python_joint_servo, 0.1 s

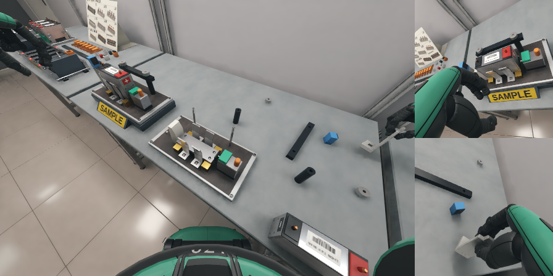R joints 133 105 -116 88 106 -72 -45, 403 -566 117, -1 0 -100, 89 46 -1, 2, tips 15 37 123, 23 54 125, 6 54 125, -10 41 56, -22 42 51. L joints 72 82 -35 97 88 -83 3, 494 437 274, 0 0 -100, -98 17 0, 36, tips 15 -21 124, 24 -72 125, 7 -72 126, -10 -40 66, -22 -39 59. Torso joints 241. Base. Head 0 45. Camera 135 0 436, 61 0 -79, 0 -100 0
right.servo_j([2.322, 1.834, -2.023, 1.534, 1.855, -1.254, -0.794])
right.gripper.move(0.002)
right.move_thumb(0.015, 0.037, 0.123)
right.move_index(0.023, 0.054, 0.125)
right.move_middle(0.006, 0.054, 0.125)
right.move_ring(-0.010, 0.041, 0.056)
right.move_little(-0.022, 0.042, 0.051)
left.servo_j([1.261, 1.423, -0.616, 1.692, 1.528, -1.456, 0.055])
left.gripper.move(0.036)
left.move_thumb(0.015, -0.021, 0.124)
left.move_index(0.024, -0.072, 0.125)
left.move_middle(0.007, -0.072, 0.126)
left.move_ring(-0.010, -0.040, 0.066)
left.move_little(-0.022, -0.039, 0.059)
torso.move(0.241)
base.move(0.000, 0.000, 0.000)
head.move(0.001, 0.780)

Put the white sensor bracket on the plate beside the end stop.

right.servo_j([2.322, 1.831, -2.016, 1.531, 1.856, -1.263, -0.790])
right.gripper.move(0.000)
right.move_thumb(0.016, 0.052, 0.118)
right.move_index(0.022, 0.047, 0.122)
right.move_middle(0.005, 0.046, 0.121)
right.move_ring(-0.010, 0.042, 0.056)
right.move_little(-0.021, 0.041, 0.052)
left.gripper.move(0.037)
left.move_thumb(0.016, -0.021, 0.124)
left.move_middle(0.007, -0.073, 0.126)
left.move_little(-0.021, -0.039, 0.059)
